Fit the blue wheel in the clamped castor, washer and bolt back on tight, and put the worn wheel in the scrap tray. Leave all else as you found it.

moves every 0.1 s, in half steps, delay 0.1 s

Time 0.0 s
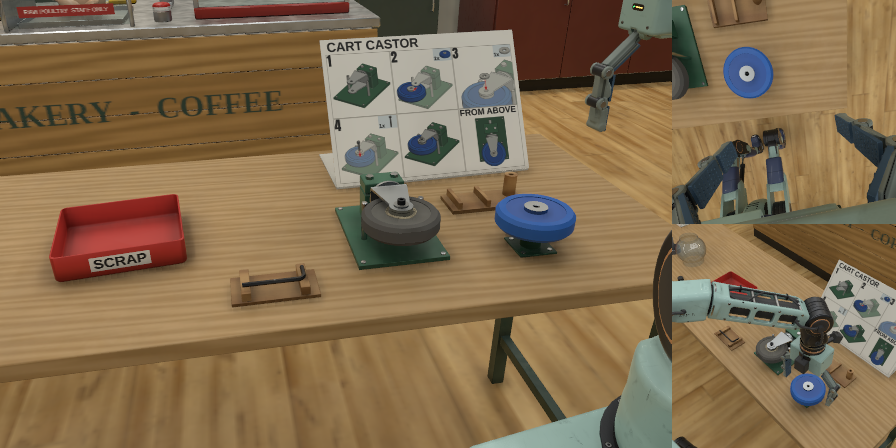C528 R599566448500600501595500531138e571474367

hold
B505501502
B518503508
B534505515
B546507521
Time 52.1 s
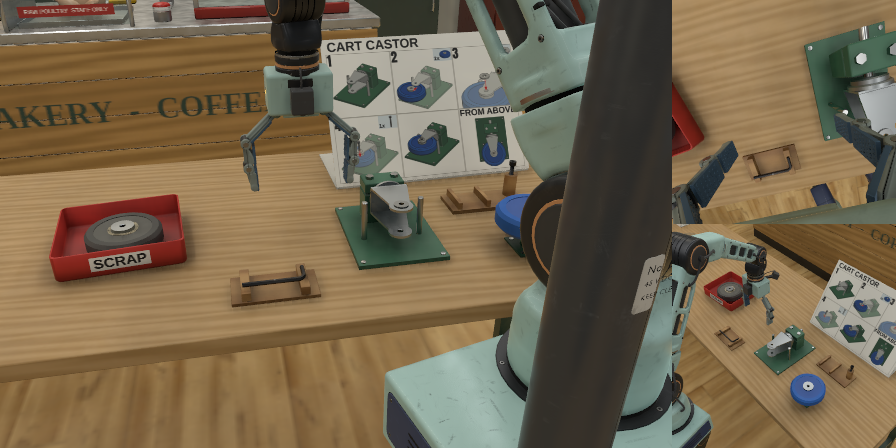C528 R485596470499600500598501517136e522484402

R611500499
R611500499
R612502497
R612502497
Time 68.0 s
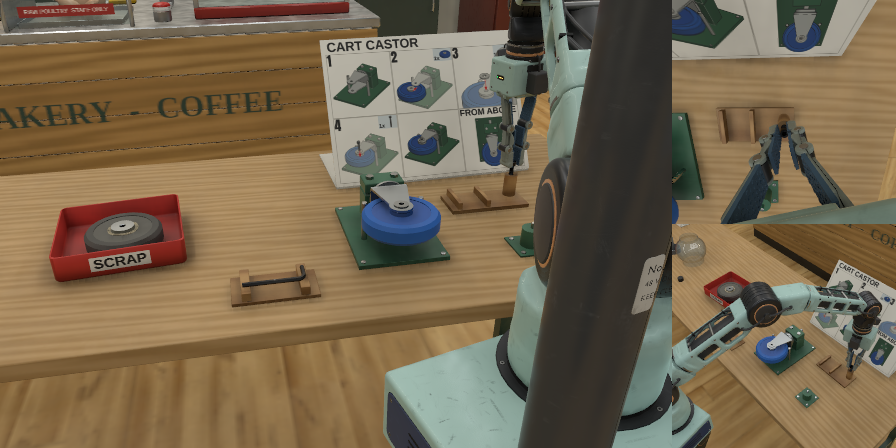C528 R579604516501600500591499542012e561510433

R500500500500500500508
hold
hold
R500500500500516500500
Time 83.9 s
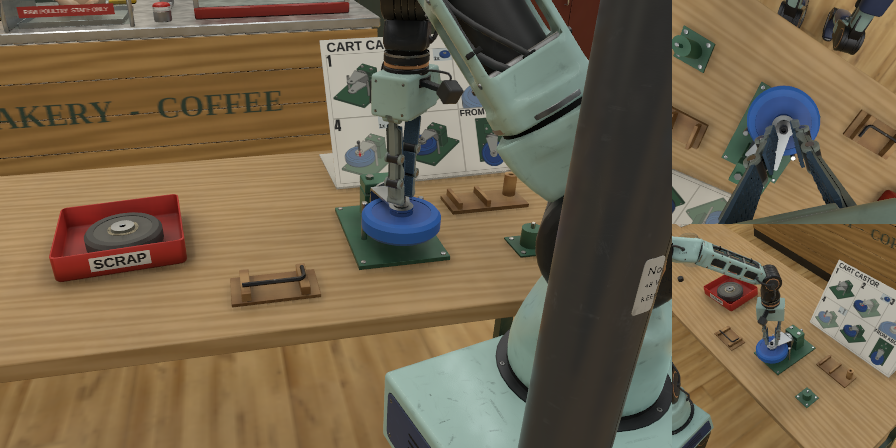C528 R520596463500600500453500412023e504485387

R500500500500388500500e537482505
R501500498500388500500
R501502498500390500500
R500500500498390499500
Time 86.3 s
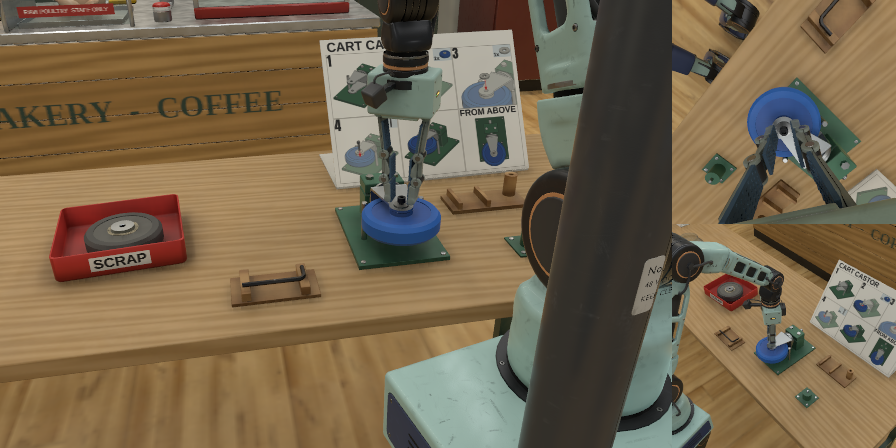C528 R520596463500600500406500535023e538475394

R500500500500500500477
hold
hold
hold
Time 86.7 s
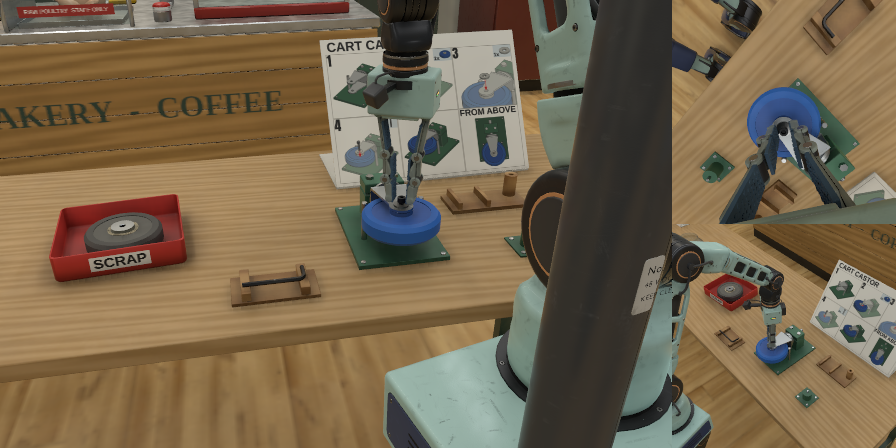C528 R520596463500600500406500534014e538475394

R500500500502502501500
R500500500502534501500
R500500500500578500500
R500500500500604500500
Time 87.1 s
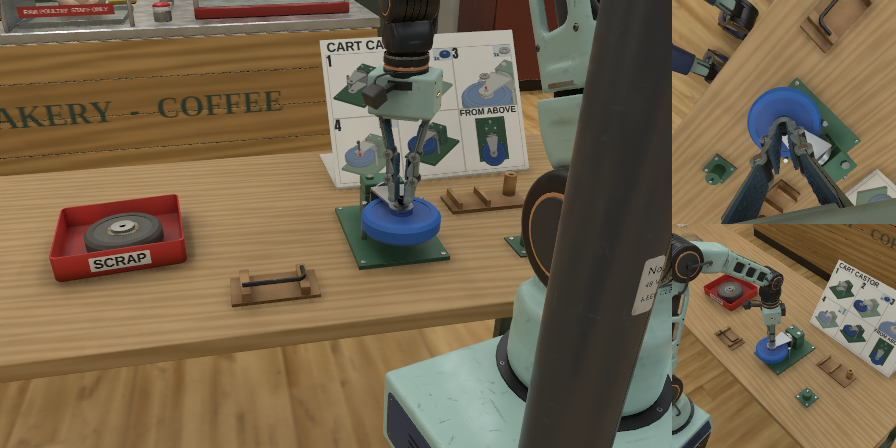C528 R520596463500600501410500543011e538475394

R500500500500612500500
R500500500500612500500
R500500500500612500500e474502494
R500500500501612498500
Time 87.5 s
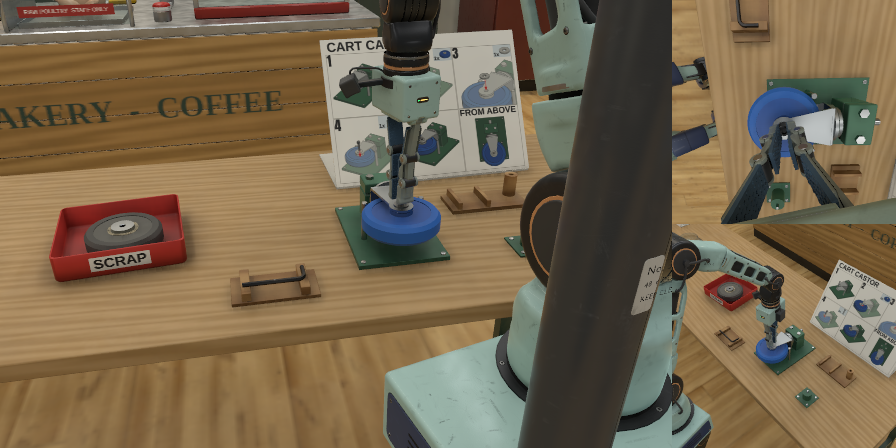C528 R520596463500600500468500595011e534476393

R501500498501612498500
R503500499500612500500
R501498498500612500500
R501498498500612500500
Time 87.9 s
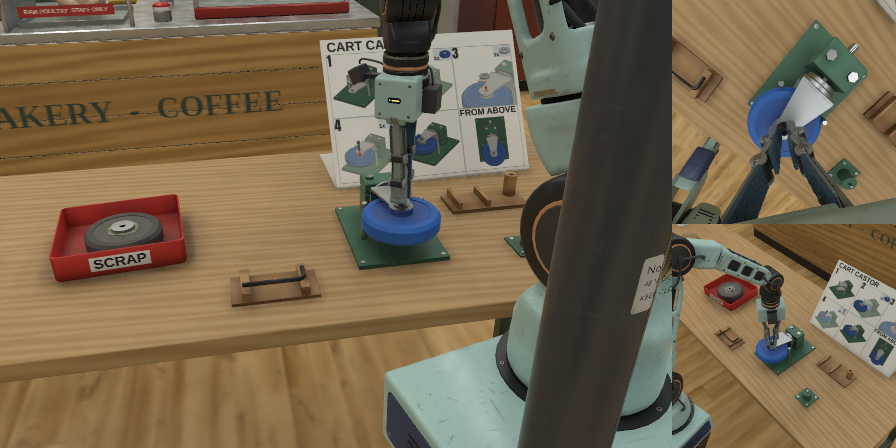C528 R520596463500600500549500587011e529476392

R501498498500612500500
R501498498500612500500
R501498498500612500500e469508491
R499498497500612500500
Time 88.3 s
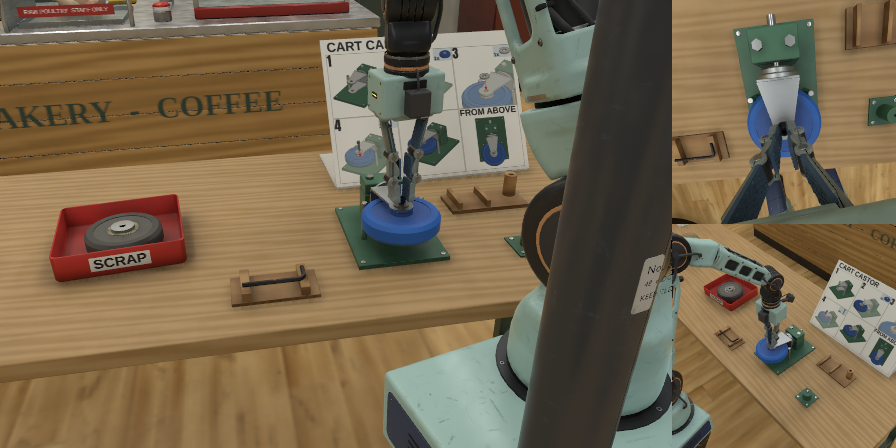C528 R520596463500600500598500522011e525477391

R499498497501612498500
R499498497500612500500
R499498497500612500500
R499496497500610500500
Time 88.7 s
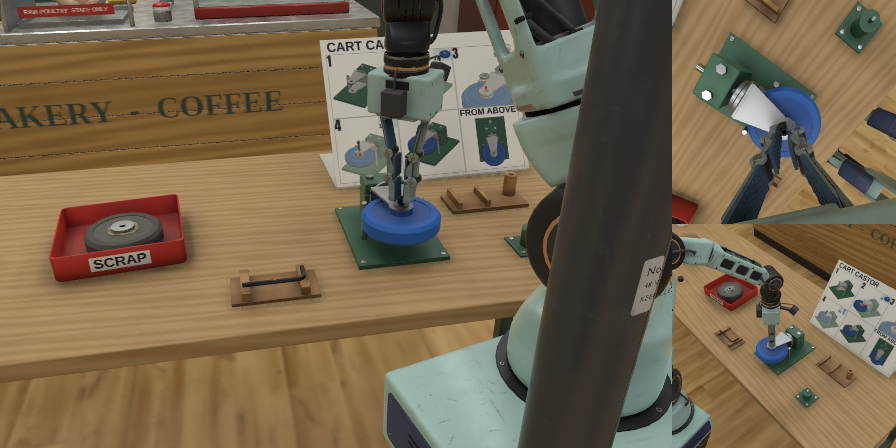C528 R521597463500600500581500442011e518479389

R498496499500612500500
R498496499502612501500
R498496499502614501500e454518490
R497496501502612501500
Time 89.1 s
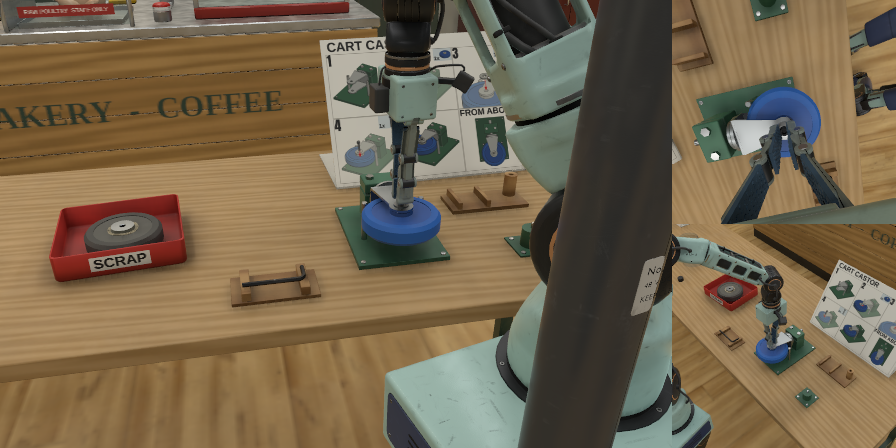C528 R521597463500600500511500401011e511482388

R497496501501610498500
R497494501501610498500
R497494501502612501500
R497494503504610502500
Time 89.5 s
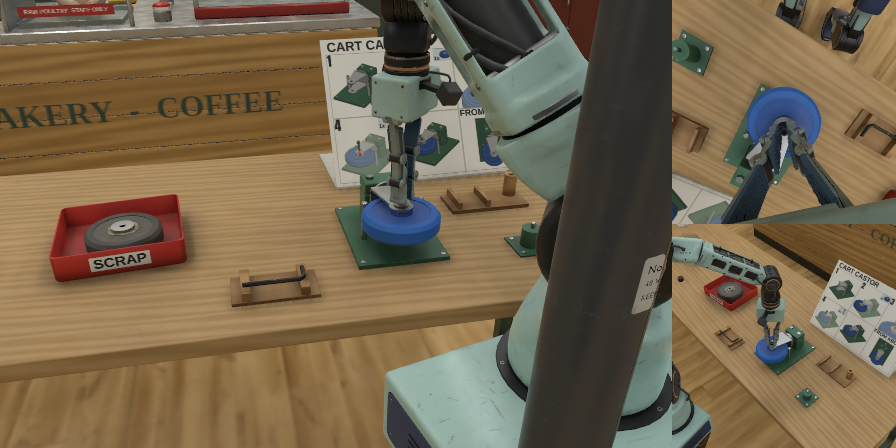C528 R521597463500600499433500425011e501487387

R497494503502612501500
R498494504503612499500
R498494504502610501500e452544495
R498494504502580501500
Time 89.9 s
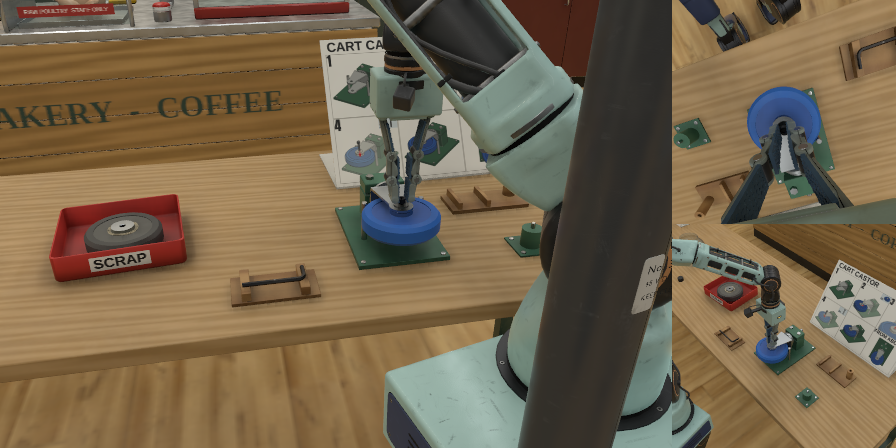C528 R521597463500600500400500499011e492494386

R498496504500534500500
hold
hold
R499496502502498501515
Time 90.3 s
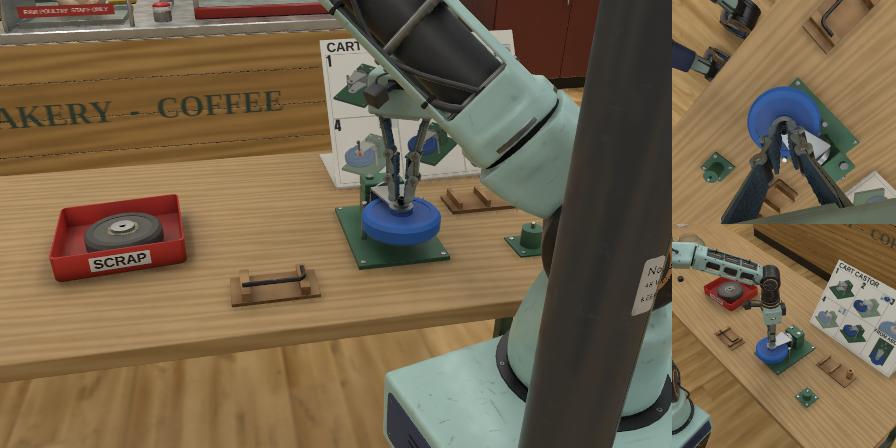C528 R521597463500600499406500535011e488499386

R499496502502498501512
hold
R500500500
R500500500500486500500
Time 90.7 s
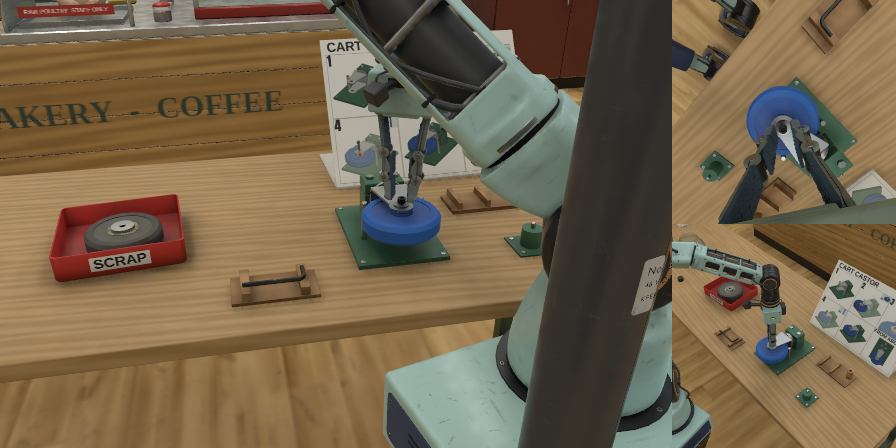C528 R520596463500600500406500534023e488498386

R500502500499444497500
R503502499499406497500
R503500499498392499500
R503500499500390500500
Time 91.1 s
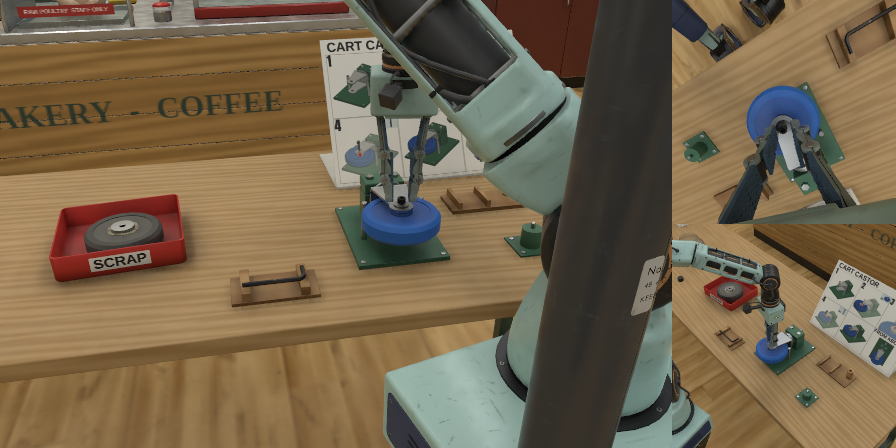C528 R520597463500600500400500496023e492495386

R500500500500390500500
R500500500498388499500
R499500502498386499500e541474506
R500500500500390500500
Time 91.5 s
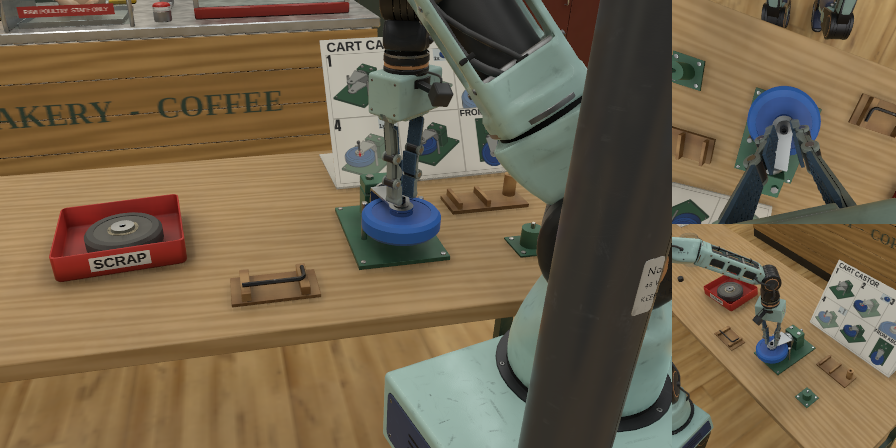C528 R521596463500600500436500423023e502487387

R501500498500390500500
R500500500498390499500
R500502500498388499500
R500500500498388499500e534486508
